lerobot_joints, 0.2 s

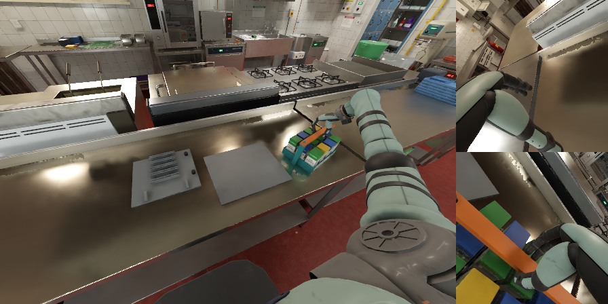R joints 35 66 10 45 100 -97 -16, 472 -650 138, -9 -1 -100, 97 21 -9, 31, tips 12 18 105, 18 61 105, 4 61 105. L joints 130 113 -113 110 -133 95 -148, 420 503 336, 0 0 -100, -77 -64 0, 81, tips 13 10 103, 18 -89 104, 3 -90 105. Torso joints 296. Base. Head -22 41. Camera 108 -32 567, 65 -28 -71, -37 -93 3
{"right_j1.pos": 35.4, "right_j2.pos": 66.1, "right_j3.pos": 10.3, "right_j4.pos": 45.2, "right_j5.pos": 99.6, "right_j6.pos": -97.3, "right_j7.pos": -16.1, "right_grip.pos": 38, "right_thumb_x.pos": 12.5, "right_thumb_y.pos": 17.5, "right_thumb_z.pos": 104.7, "right_index_x.pos": 17.6, "right_index_y.pos": 60.7, "right_index_z.pos": 104.9, "right_middle_x.pos": 3.5, "right_middle_y.pos": 60.6, "right_middle_z.pos": 105.2, "left_j1.pos": 130.1, "left_j2.pos": 112.6, "left_j3.pos": -112.5, "left_j4.pos": 110.4, "left_j5.pos": -132.6, "left_j6.pos": 95.0, "left_j7.pos": -147.8, "left_grip.pos": 100, "left_thumb_x.pos": 12.7, "left_thumb_y.pos": 10.3, "left_thumb_z.pos": 103.3, "left_index_x.pos": 17.8, "left_index_y.pos": -89.0, "left_index_z.pos": 104.3, "left_middle_x.pos": 3.4, "left_middle_y.pos": -89.5, "left_middle_z.pos": 105.2, "t1.pos": 295.7, "forward.pos": 0.0, "left.pos": 0.0, "turn_left.pos": 0.0, "pan.pos": -22.0, "tilt.pos": 41.0}

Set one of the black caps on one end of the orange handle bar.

{"right_j1.pos": 35.3, "right_j2.pos": 66.9, "right_j3.pos": 10.3, "right_j4.pos": 47.3, "right_j5.pos": 100.6, "right_j6.pos": -98.9, "right_j7.pos": -13.5, "right_grip.pos": 38, "right_thumb_x.pos": 12.9, "right_thumb_y.pos": 18.0, "right_thumb_z.pos": 104.8, "right_index_x.pos": 17.5, "right_index_y.pos": 60.7, "right_index_z.pos": 105.0, "right_middle_x.pos": 3.6, "right_middle_y.pos": 60.4, "right_middle_z.pos": 105.2, "left_j1.pos": 130.1, "left_j2.pos": 112.6, "left_j3.pos": -112.5, "left_j4.pos": 110.4, "left_j5.pos": -132.6, "left_j6.pos": 95.0, "left_j7.pos": -147.8, "left_grip.pos": 100, "left_thumb_x.pos": 12.7, "left_thumb_y.pos": 10.3, "left_thumb_z.pos": 103.3, "left_index_x.pos": 17.8, "left_index_y.pos": -89.0, "left_index_z.pos": 104.3, "left_middle_x.pos": 3.4, "left_middle_y.pos": -89.5, "left_middle_z.pos": 105.2, "t1.pos": 295.7, "forward.pos": 0.0, "left.pos": 0.0, "turn_left.pos": 0.0, "pan.pos": -21.8, "tilt.pos": 41.0}
